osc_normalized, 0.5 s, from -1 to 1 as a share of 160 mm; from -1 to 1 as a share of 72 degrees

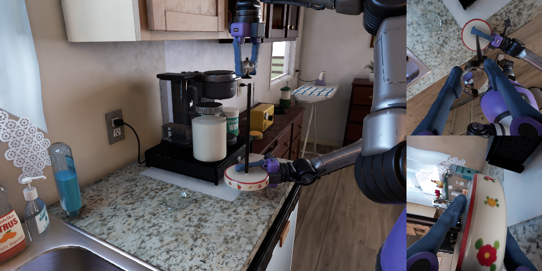R 495 345 78, 21 98 0, 0 0 -100, 26. L 475 345 411, 2 0 -100, 42 -91 0, 31. Camera -247 649 496, 91 -23 -34, -25 -97 -2

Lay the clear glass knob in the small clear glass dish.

[0.000, 0.000, 0.000, 0.000, 0.000, 0.000, 1.00, -0.007, 0.492, -0.271, 0.036, -0.134, -0.066, 0.57]
